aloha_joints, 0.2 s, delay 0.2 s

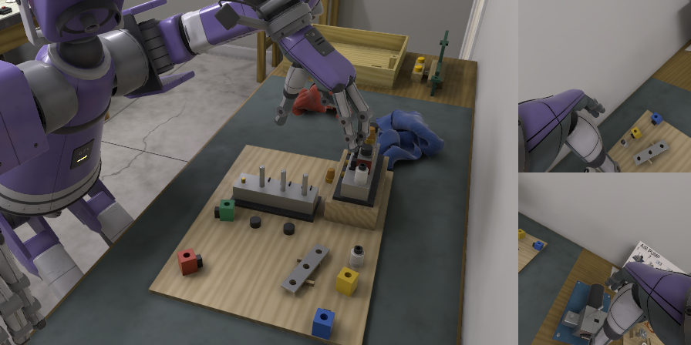R joints 35 93 38 117 94 -92 29, 416 -375 248, 0 0 -100, 100 0 0, 96, tips 15 -12 123, 21 106 124, 4 106 125, -13 107 122. L joints 145 28 -77 98 78 -97 68, 544 44 263, 0 0 -100, -100 0 0, 96, tips 15 12 123, 23 -106 124, 6 -106 125, -10 -40 67. Torso joints 325. Base. Camera 790 -486 603, -44 68 -58, 84 55 0
[2.536, 0.487, -1.352, 1.708, 1.355, -1.693, 1.183, 1.00, 0.015, 0.012, 0.123, 0.023, -0.106, 0.124, 0.006, -0.106, 0.125, -0.010, -0.040, 0.067, 0.615, 1.623, 0.664, 2.042, 1.632, -1.599, 0.503, 1.00, 0.015, -0.012, 0.123, 0.021, 0.106, 0.124, 0.004, 0.106, 0.125, -0.013, 0.107, 0.122, 0.325, 0.000, 0.000, 0.000]

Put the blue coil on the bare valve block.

[2.522, 0.477, -1.337, 1.672, 1.360, -1.649, 1.085, 0.76, 0.015, -0.005, 0.124, 0.024, -0.089, 0.125, 0.006, -0.092, 0.125, -0.010, -0.040, 0.066, 0.614, 1.624, 0.664, 2.041, 1.632, -1.597, 0.503, 1.00, 0.015, -0.012, 0.123, 0.021, 0.106, 0.124, 0.004, 0.106, 0.125, -0.013, 0.107, 0.122, 0.325, 0.000, 0.000, 0.000]
